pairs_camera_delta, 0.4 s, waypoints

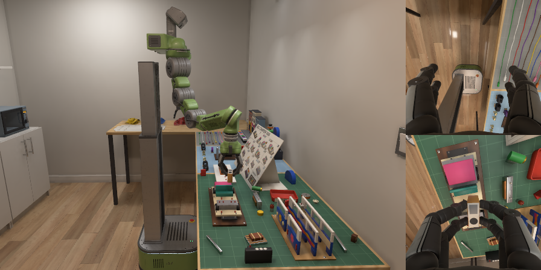R 123 167 1209, 0 97 24, 99 3 -13, 15, tips 18 -15 145, 18 16 145, -18 16 145, -18 -15 144. L -172 -159 2333, 0 97 24, 100 -1 4, 126, tips 18 74 147, 18 -74 147, -18 -74 147, -18 74 147. Base. Camera 1407, 0 -97 -24

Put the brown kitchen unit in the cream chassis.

R: position x=+5 y=+28 z=-5 rotation rx=-0.2 ry=-4.6 rz=-1.0 grip=-15 thumb thumb_x=+0 thumb_y=+29 thumb_z=-18 index index_x=+0 index_y=-42 index_z=-28 middle middle_x=+0 middle_y=-42 middle_z=-28 ring ring_x=+0 ring_y=+40 ring_z=-28 | L: position x=+0 y=+1 z=+3 | base forward=+0 left=+0 turn_left=+0.0
